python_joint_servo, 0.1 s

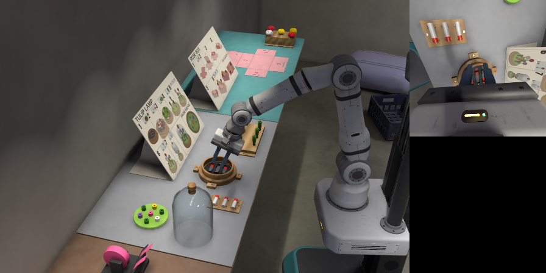R joints -2 8 113 0 38 -74, 569 22 124, 35 2 -94, 91 -25 34, 24. Torso joints 332. Camera 546 1463 1209, 4 -83 -56, -100 -4 -1
arm.servo_j([-0.043, 0.143, 1.971, 0.005, 0.667, -1.285])
arm.gripper.move(0.024)
torso.move(0.332)

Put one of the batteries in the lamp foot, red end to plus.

arm.servo_j([-0.050, 0.145, 1.959, -0.001, 0.688, -1.274])
